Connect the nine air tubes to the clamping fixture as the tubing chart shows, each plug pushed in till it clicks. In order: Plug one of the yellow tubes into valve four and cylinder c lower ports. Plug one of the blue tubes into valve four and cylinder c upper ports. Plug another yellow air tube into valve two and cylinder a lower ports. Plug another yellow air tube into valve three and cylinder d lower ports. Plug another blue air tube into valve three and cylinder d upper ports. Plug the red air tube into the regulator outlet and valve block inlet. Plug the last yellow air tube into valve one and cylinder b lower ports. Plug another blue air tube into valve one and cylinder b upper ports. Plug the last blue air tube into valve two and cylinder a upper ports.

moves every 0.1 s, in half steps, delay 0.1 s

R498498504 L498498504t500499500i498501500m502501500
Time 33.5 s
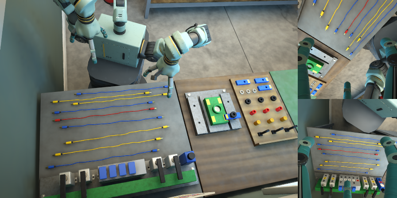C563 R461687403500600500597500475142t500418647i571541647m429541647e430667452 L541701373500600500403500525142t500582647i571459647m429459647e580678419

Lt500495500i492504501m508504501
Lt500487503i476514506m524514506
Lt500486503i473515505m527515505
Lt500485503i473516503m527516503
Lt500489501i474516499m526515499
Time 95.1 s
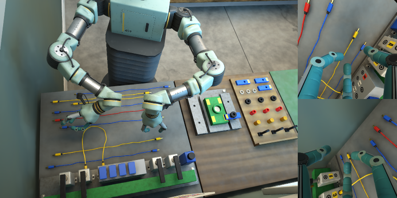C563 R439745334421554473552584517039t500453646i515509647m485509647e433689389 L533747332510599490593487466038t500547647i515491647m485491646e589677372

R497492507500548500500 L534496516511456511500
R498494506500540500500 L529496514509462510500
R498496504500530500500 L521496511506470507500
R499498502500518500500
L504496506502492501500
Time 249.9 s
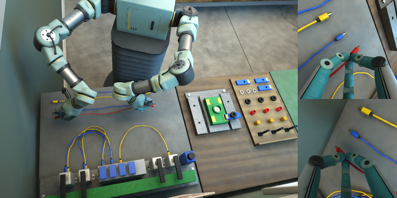C563 R424764351443582491581557513003t500486645i506500648m492500648e417686406 L529764368557582508581443512003t500515645i508500648m494501649e557682373

R525448497503468493500 L513474495501530507500
R540442493503460493500 L521472491501538509500
R562442487503456493500 L530474484501542507500
R579450481502454494500 L540480478500544506500
R597458475502454494500 L547484470498544504500
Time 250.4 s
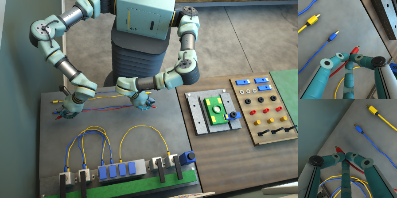C563 R430755349450585481578553532003t500486645i506500648m492500648e414681409 L532760366554584497584446494003t500515645i508500648m494501649e564680373

R610468470500454496500 L552490463497544503500
R620478468497454497500 L559494457496544500500e580528494
R623486465494456498500 L564500455496546498500
R626494464494456500500 L568504452494546498500
R625498461494458500500 L569508449493544497500
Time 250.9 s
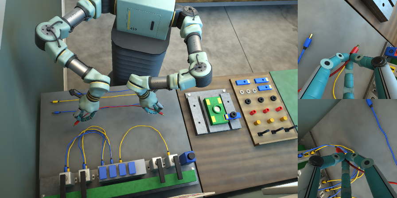C563 R452749342461586466565551556003t500486645i506500648m492500648e421680405 L542758358548585479579447469003t500515645i507500648m494501649e579682372

R625504461493460501500 L571512445492544494500
R623510460491460501500 L570514442490544494500
R624516458488460502500 L568516442489544491500
R620520457488460504500 L567518443487542490500
R618524456485460505500 L562520444487542490500e589574531
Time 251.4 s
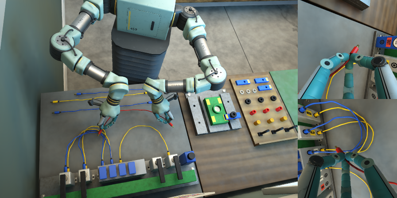C563 R478751333473583452546555569003t500486645i506500648m492500648e435685397 L556761345541582460564442448003t500515645i507500648m494501649e599692374

R614530454485460505500 L560520445485542489500e585572535
R610536455483458504500 L555520447483542489500e575570538
R602538454481456505500 L549520449481540488500e571554538
R588542454478456506500 L542522450481540488500e563544537
R575546455478456506500 L535522452479540487500e553536535
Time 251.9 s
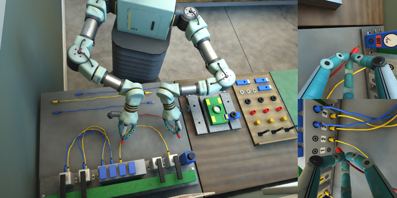C563 R503758323486577437523564573003t500486645i506500648m492500648e450696392 L569766332533574441542433439003t500515645i507500648m494501649e616706381

R557548457475458507500 L530520454480540485500e545528532
R543548459475460507500 L523518460480538485500
R526542468478468506500 L515514469482532486500
R511532479483476504500 L508508480485524489500
R502516490490486502500 L502504490
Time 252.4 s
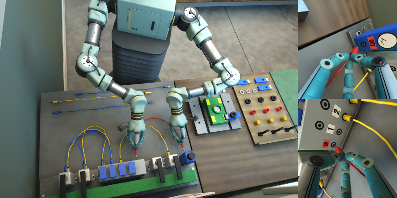C563 R516767313503565424499576565003t500486645i506500648m492500648e456708392 L575770322521562425518422440003t500515645i507500648m494501649e626711387

R497506497496492500500
Li487503494
hold
hold
hold
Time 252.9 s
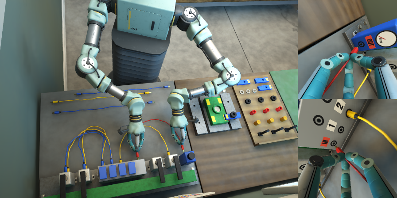C563 R516770311507562422494578562003t500486645i506500648m492500648e455710392 L575771321518559421513419443002t500515645i506501648m494501648e627712388

hold
R496496505
L497494503
hold
hold
hold
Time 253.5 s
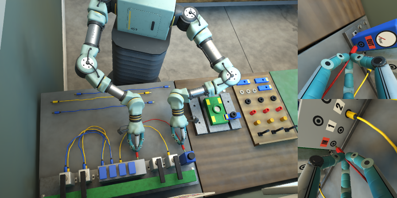C563 R516770311507562422494578562003t500486645i506500648m492500648e455710392 L575771321518559421513419443002t500515645i506501648m494501648e627712388

R497496501 L497496501499502502500
R495492496498500499500 L501494503496508500500
R493490491496500498500 L504492502490516498500
R496492490 L507494499488520497500
R499496491 L507494494488520497500
R503502493 L503496493
